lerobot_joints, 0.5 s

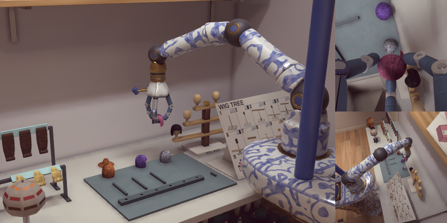R joints -1 56 31 65 -28 66 79, 626 171 201, 0 0 -100, 69 -73 0, 41, tips 0 -28 147, 25 15 146, -25 14 146. Torso joints 588. Base. Camera -735 1090 747, 78 -55 -30, -58 -82 1
{"j1.pos": -0.7, "j2.pos": 55.6, "j3.pos": 31.4, "j4.pos": 65.2, "j5.pos": -28.1, "j6.pos": 66.4, "j7.pos": 78.6, "grip.pos": 29, "thumb_x.pos": 0.0, "thumb_y.pos": -28.4, "thumb_z.pos": 146.6, "index_x.pos": 24.9, "index_y.pos": 14.7, "index_z.pos": 146.1, "middle_x.pos": -25.1, "middle_y.pos": 14.2, "middle_z.pos": 146.2, "t1.pos": 587.8, "forward.pos": 0.0, "left.pos": 0.0, "turn_left.pos": 0.0}

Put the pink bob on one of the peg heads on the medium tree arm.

{"j1.pos": 12.6, "j2.pos": 54.5, "j3.pos": 40.9, "j4.pos": 64.7, "j5.pos": -33.9, "j6.pos": 72.5, "j7.pos": 32.4, "grip.pos": 19, "thumb_x.pos": 0.0, "thumb_y.pos": -25.3, "thumb_z.pos": 145.8, "index_x.pos": 20.3, "index_y.pos": 12.4, "index_z.pos": 144.4, "middle_x.pos": -20.5, "middle_y.pos": 12.0, "middle_z.pos": 144.7, "t1.pos": 587.6, "forward.pos": 0.0, "left.pos": -0.2, "turn_left.pos": 0.0}
